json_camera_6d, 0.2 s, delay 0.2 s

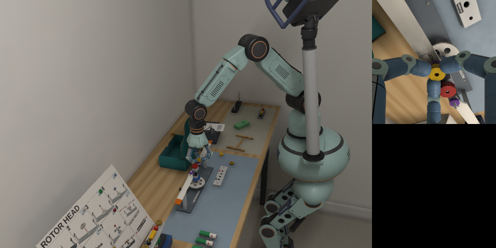R 56 163 1599, 6 87 48, 20 46 -86, 15, tips 0 -13 131, 16 7 132, -15 8 132. Base. Camera 1040, -6 -87 -48
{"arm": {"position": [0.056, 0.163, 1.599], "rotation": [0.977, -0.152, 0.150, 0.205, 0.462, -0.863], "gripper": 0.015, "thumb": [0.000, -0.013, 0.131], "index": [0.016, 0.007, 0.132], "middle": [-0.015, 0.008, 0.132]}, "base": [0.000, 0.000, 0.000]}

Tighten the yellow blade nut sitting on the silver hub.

{"arm": {"position": [0.054, 0.164, 1.598], "rotation": [0.727, 0.289, -0.623, -0.684, 0.386, -0.618], "gripper": 0.001, "thumb": [0.000, -0.010, 0.129], "index": [0.007, 0.006, 0.127], "middle": [-0.010, 0.004, 0.129]}, "base": [0.000, 0.000, 0.000]}
